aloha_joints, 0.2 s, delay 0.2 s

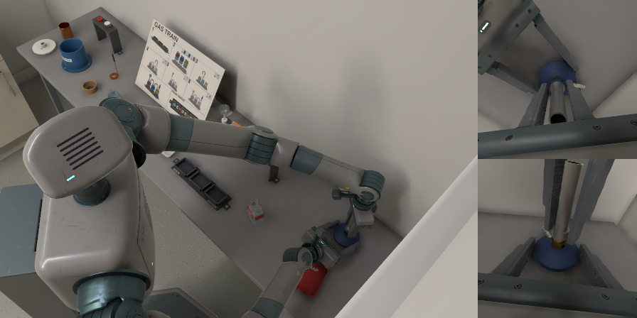R joints 29 0 -56 65 -25 -27 -125, 731 136 866, 81 42 -42, 46 -89 0, 89. L joints 58 12 -59 53 -129 88 27, 738 137 909, 0 0 -100, 11 99 0, 37. Torso joints 902. Base. Camera 251 -471 2207, 10 58 -81, 99 -16 1
[1.006, 0.205, -1.028, 0.930, -2.254, 1.531, 0.469, 0.29, 0.506, 0.002, -0.981, 1.127, -0.429, -0.468, -2.189, 0.70, 0.902, 0.000, 0.000, 0.000]

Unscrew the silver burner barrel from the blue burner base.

[1.061, 0.236, -1.183, 0.935, -2.122, 1.465, -0.578, 0.29, 0.508, 0.004, -0.986, 1.128, -0.419, -0.472, -2.192, 0.62, 0.902, 0.000, 0.000, 0.000]
